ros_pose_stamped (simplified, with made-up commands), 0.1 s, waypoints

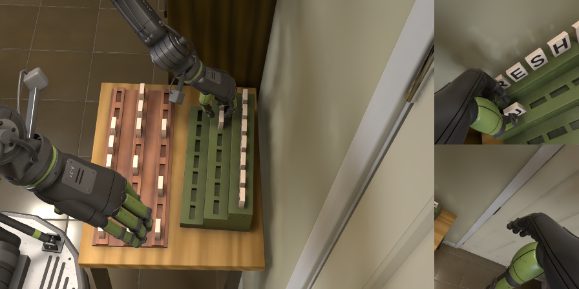R 454 -157 489, 0 0 -100, 100 0 0, 96, tips 15 -12 123, 21 106 124, 4 106 125, -13 107 122, -28 104 102. L 581 324 107, 7 0 -100, -99 -12 -7, 10, tips 15 -30 124, 16 -65 125, 6 -44 69, -10 -41 62, -22 -40 55. Base. Camera 614 -509 1235, -2 55 -83, 99 13 6
right_pose: {position: {x: 0.4538, y: -0.1566, z: 0.4889}, orientation: {x: -0.707, y: -0.707, z: 0.001, w: 0.001}}
right_gripper: {position: 0.0960}
right_thumb: {thumb_x: 0.0150, thumb_y: -0.0120, thumb_z: 0.1231}
right_index: {index_x: 0.0211, index_y: 0.1056, index_z: 0.1242}
right_middle: {middle_x: 0.0039, middle_y: 0.1063, middle_z: 0.1253}
right_ring: {ring_x: -0.0125, ring_y: 0.1067, ring_z: 0.1216}
right_little: {little_x: -0.0281, little_y: 0.1044, little_z: 0.1022}
left_pose: {position: {x: 0.5809, y: 0.3236, z: 0.1070}, orientation: {x: -0.748, y: 0.663, z: -0.028, w: 0.023}}
left_gripper: {position: 0.0096}
left_thumb: {thumb_x: 0.0153, thumb_y: -0.0296, thumb_z: 0.1244}
left_index: {index_x: 0.0156, index_y: -0.0646, index_z: 0.1253}
left_middle: {middle_x: 0.0065, middle_y: -0.0438, middle_z: 0.0690}
left_ring: {ring_x: -0.0097, ring_y: -0.0406, ring_z: 0.0619}
left_little: {little_x: -0.0220, little_y: -0.0396, little_z: 0.0554}
base: {forward: 0.0000, left: 0.0000, turn_left: 0.000}

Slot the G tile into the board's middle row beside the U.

right_pose: {position: {x: 0.4537, y: -0.1570, z: 0.4889}, orientation: {x: -0.707, y: -0.707, z: 0.000, w: 0.001}}
left_pose: {position: {x: 0.5632, y: 0.2903, z: 0.1237}, orientation: {x: -0.748, y: 0.663, z: -0.023, w: 0.024}}
left_gripper: {position: 0.0121}
left_thumb: {thumb_x: 0.0154, thumb_y: -0.0272, thumb_z: 0.1247}
left_index: {index_x: 0.0154, index_y: -0.0659, index_z: 0.1253}
left_middle: {middle_x: 0.0065, middle_y: -0.0437, middle_z: 0.0740}
left_ring: {ring_x: -0.0098, ring_y: -0.0407, ring_z: 0.0622}
left_little: {little_x: -0.0209, little_y: -0.0394, little_z: 0.0571}
base: {forward: -0.0003, left: 0.0006, turn_left: 0.000}
